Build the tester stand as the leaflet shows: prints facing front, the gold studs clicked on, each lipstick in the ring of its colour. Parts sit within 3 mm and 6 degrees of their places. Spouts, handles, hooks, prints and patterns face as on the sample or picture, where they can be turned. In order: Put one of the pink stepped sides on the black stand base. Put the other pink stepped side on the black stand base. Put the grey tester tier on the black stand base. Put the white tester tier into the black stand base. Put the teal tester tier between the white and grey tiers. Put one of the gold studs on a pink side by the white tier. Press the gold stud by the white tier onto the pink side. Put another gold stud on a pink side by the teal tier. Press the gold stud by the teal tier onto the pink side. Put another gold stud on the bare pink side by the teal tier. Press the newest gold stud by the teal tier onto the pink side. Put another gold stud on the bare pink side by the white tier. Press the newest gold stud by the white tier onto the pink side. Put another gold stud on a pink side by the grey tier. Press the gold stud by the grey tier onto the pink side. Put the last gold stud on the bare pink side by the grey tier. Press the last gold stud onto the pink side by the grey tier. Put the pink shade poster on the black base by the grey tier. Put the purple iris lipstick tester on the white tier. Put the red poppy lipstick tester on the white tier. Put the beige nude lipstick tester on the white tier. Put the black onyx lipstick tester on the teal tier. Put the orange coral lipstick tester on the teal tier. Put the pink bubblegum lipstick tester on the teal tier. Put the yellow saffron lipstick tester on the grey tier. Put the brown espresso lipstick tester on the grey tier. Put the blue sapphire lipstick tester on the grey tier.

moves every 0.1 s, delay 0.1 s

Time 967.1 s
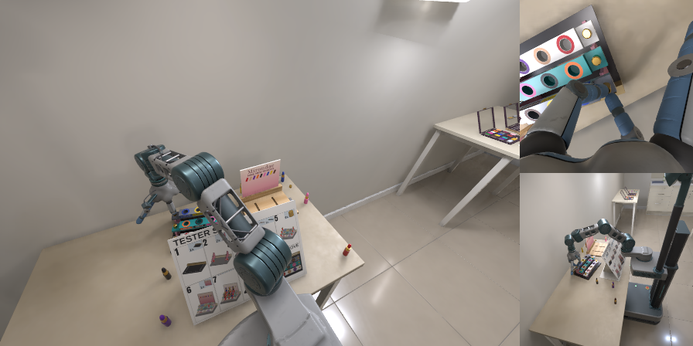C539 R407658382500600500444500583000t500492658i624500638m500509658r376500638e462575338

R500501500t500506497i498500502m500490495r502500502
Rt500507497i493500506r507500506
R500501500t500504499m500494498
Ri494500505r506500505
R501501500t500503498i495500504r505500504
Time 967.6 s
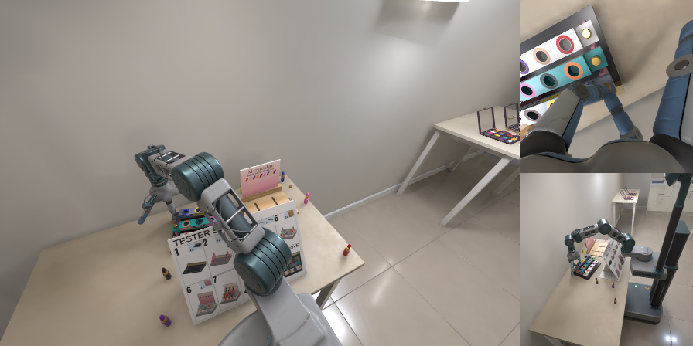C539 R407658382500600500444500583000t500493658i619500643m500508658r382500643e462575338

R501502500t500504498i496500503r504500503
R500504500t500503498
R500506500t500506497m500491495
R500510500i498500501r501500501
R501513500r501500501
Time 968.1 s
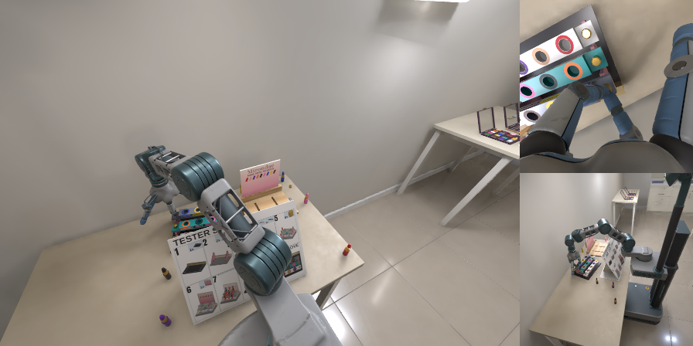C539 R406659382500600501444499583000t500493658i614500647m500508658r386500647e462575339

R501516500t500507497m500490495
R501516500t500507496i498500501m500488494r499500499
R501517500t500508496i497500502r498500498
Rt500509495i496500503m500486492r499500499
R501517500t500510495i495500503m500485492r503500502
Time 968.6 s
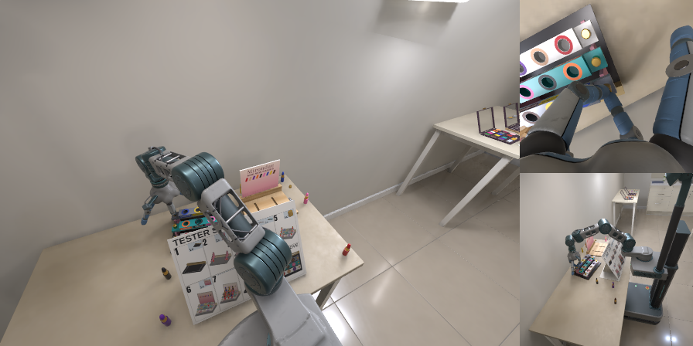C539 R406659382499600501444498583000t500493657i611500648m500508658r386500646e461575339

Rt500511494i495500503m500484491r507500505
Ri494500503m500482490r507500505
Rt500512493i495500503m500481489r506500504
R501515501t500513493i494500503m500480488r504500503
R501506501
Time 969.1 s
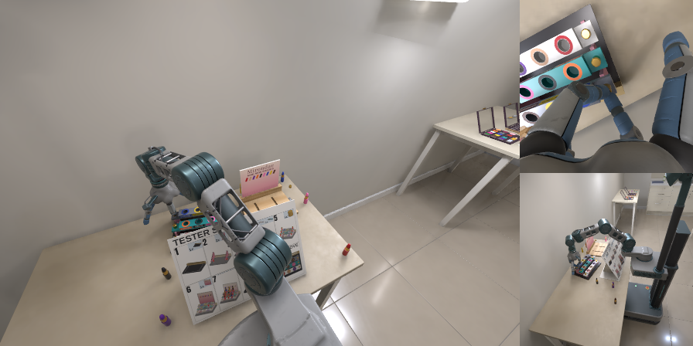C539 R406659382499600501444499583000t500493657i603500653m500508657r393500651e461575339

R501495501i496500502r502500501
R500485500i497500502r498500499
R500478500t500512493m500482489
R500485500t500512493i498500501m500481489r500500499
Rr499500499
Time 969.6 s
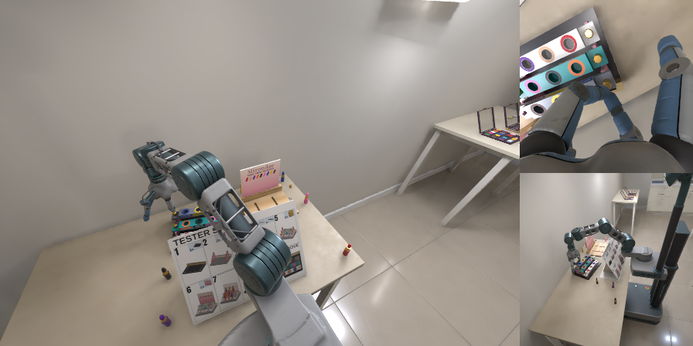C539 R407653382500600500444500583000t500494657i599500655m500507657r392500651e463574338

R500500500
Rr504500502
Rr505500503
Rt500510494i496500502m500485492r509500505
Rt500518492i480500509m500492497r518500509
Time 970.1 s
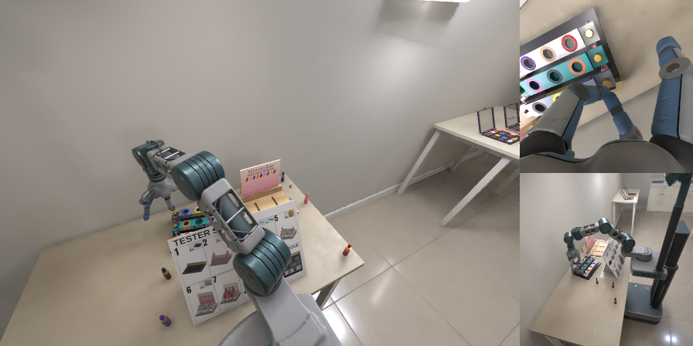C539 R407653382500600500444500583000t500494657i597500656m500507658r397500654e463574338

Rt500527488i456500513m500503503r550500516
Rt500532485i443500511m500516508r563500513
Rt500530483i449500505m500521508r561500507
Rt500520486m500509504
hold
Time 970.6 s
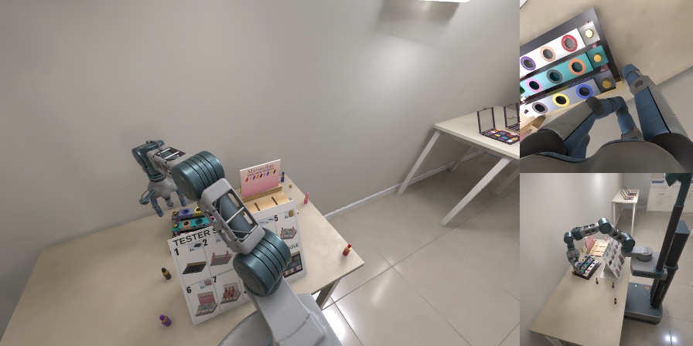C539 R407653382500600500444500583000t500522646i537500669m500532668r465500669e463574338

Rt500505495i493500499m500501500r508500498
Rt500496502i492500494m500485492r507500493
Rt500489506i489500480m500489479r512500479
Rt500479510i491500462m500490462r507500464
Rt500483508i496500464m500496464r502500462
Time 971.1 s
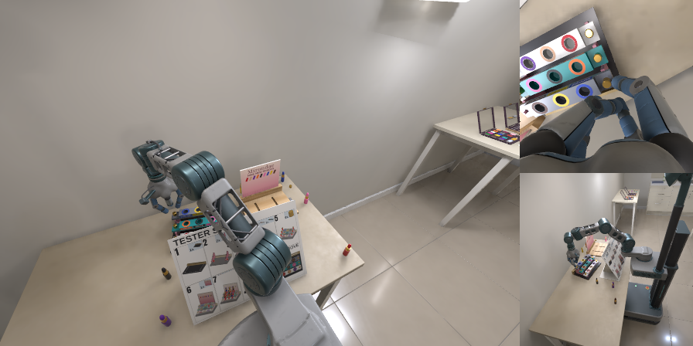C539 R407653382500600500444500583000t500515649i520500653m500528655r483500652e463574338

Rt500488505i500500475m500493469r496500477
Rt500490504i502500487m500500486
Rt500495502i501500494m500501493r496500497
Rt500495503i501500496m500501498r499500496
Rt500494500m500499501
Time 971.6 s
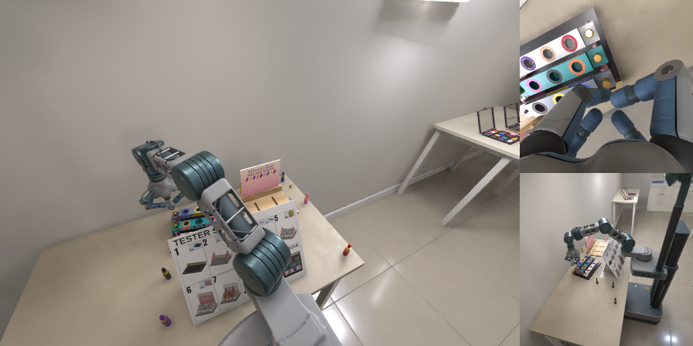C539 R407653382500600500444500583006t500498656i520500626m500523626r479500628e463574338

Rt500494500m500499501
Rt500494500m500499501
Rt500495500m500498501
Rt500495500
Rt500495500m500498501
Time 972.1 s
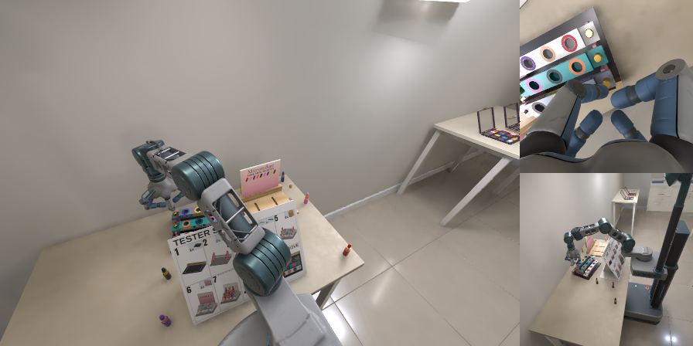C539 R407653382500600500444500583012t500490656i521500624m500521627r479500625e463574338

Rt500495499m500498501
Rt500495500m500497501
Rt500494501
Rt500492502m500497501
Rm500497501
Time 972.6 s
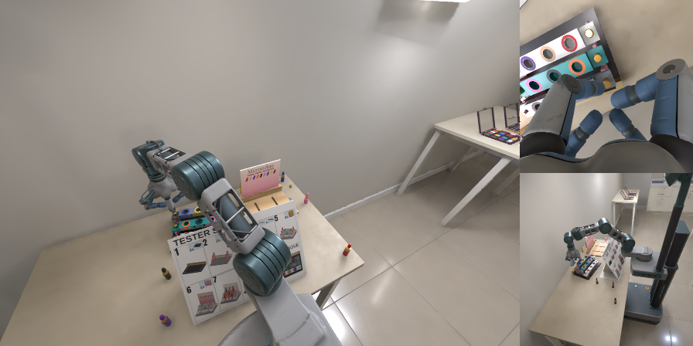C539 R407653382500600500444500583018t500481657i521500624m500518628r479500625e463574338

hold
Rt500499500m500497501
R502499501m500491502
R511495504500499500500m500491502
R524491508500498500500m500491502
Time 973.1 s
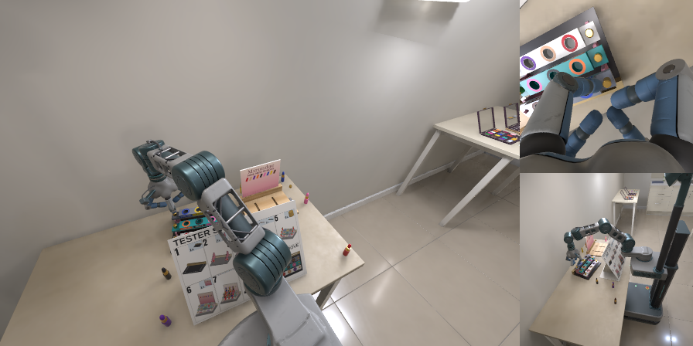C539 R409652382500600500443500582013t500478657i521500624m500510631r479500625e464573338

R538485512501496500500m500491501e530485502
R547482514502495499500m500495503e536482501
R551480516502495499500m500498504e537482499
R551480516501495499500m500501506
R550480516501495499500m500503507
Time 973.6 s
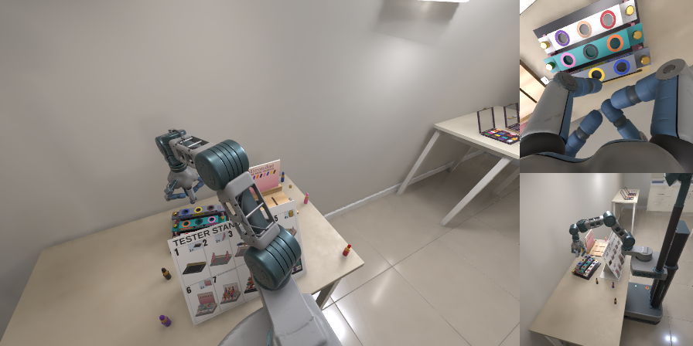C539 R432643390501600503437498577007t500478657i521500624m500504635r479500625e482564338

R551480516502496499500m500503507
R551480516502496498500m500504507
R551480516501495498500m500504507
R550480517501495498500m500505507
R551480517502495499500m500505506
